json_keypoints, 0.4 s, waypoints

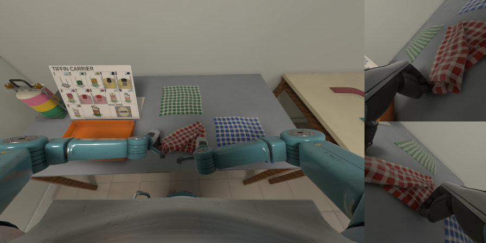R 354 -81 23, 0 0 -100, 98 -21 0, 0, tips 13 43 122, 17 54 124, 4 53 123. L 400 132 14, 0 0 -100, -99 11 0, 0, tips 12 -51 120, 20 -47 122, 4 -55 125. Base. Head 0 55. Camera 127 0 611, 57 0 -82, 0 -100 0
{"right": {"points": [354.0, -80.7, 142.8, 344.7, -78.8, 22.8, 364.2, -82.9, 22.8], "thumb": [13.2, 42.8, 122.3], "index": [17.3, 54.3, 124.2], "middle": [4.1, 53.3, 123.2]}, "left": {"points": [399.5, 131.9, 133.9, 389.9, 133.3, 13.9, 409.8, 131.2, 13.9], "thumb": [12.1, -51.0, 119.8], "index": [19.5, -47.1, 122.3], "middle": [3.6, -55.5, 124.9]}, "base": [0.0, 0.0, 0.000], "head": [0.001, 0.961]}

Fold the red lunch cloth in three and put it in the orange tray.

{"right": {"points": [354.3, -80.7, 142.7, 344.9, -78.8, 22.6, 364.4, -82.9, 22.7], "thumb": [18.4, 66.6, 110.5], "index": [19.3, 37.7, 116.5], "middle": [4.8, 47.6, 120.1]}, "left": {"points": [399.6, 132.6, 131.3, 389.7, 134.1, 11.3, 409.5, 132.0, 11.3], "thumb": [18.7, -67.4, 110.2], "index": [19.7, -36.7, 117.3], "middle": [4.8, -44.8, 120.5]}, "base": [0.0, 0.1, 0.000], "head": [0.001, 0.960]}
